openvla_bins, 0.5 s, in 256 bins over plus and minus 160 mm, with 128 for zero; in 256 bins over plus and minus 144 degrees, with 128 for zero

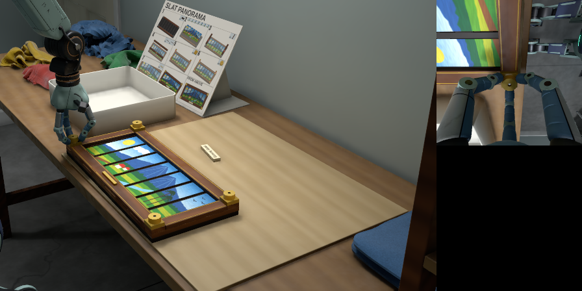R -380 -23 1660, -2 90 43, -100 0 -5, 25, tips 0 -21 145, 17 12 146, -16 10 145. Base. Camera 1561, 2 -90 -43

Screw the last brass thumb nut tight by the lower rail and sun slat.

128 128 128 128 128 128 79 128 116 130 142 136 131 115 135 130 128 128 128
